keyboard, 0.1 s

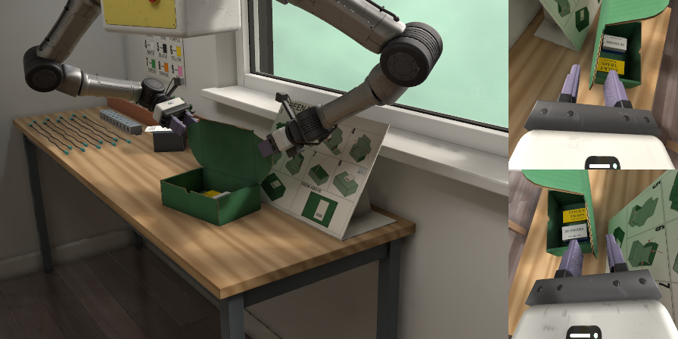R 29 451 1550, -59 50 63, 70 -7 71, 40. L -212 452 1786, 67 50 -55, -66 7 -75, 40. Base. Camera 1421, -1 31 95, 100 3 0

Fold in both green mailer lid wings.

R> a2 f2 w2 x40 L> d3 f2 s2 x40
